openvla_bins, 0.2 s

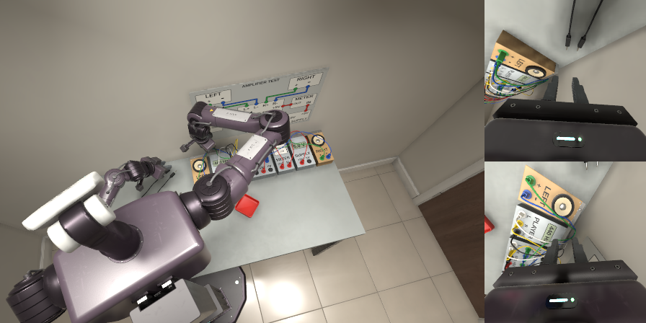R -169 -61 1239, -3 31 95, -73 -66 19, 27. L -352 18 1264, 33 -10 94, -84 -49 24, 27. Base. Camera 2067, 0 -45 -89

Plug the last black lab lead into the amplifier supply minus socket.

128 128 128 128 128 128 62 128 144 160 132 131 126 62 128 128 128
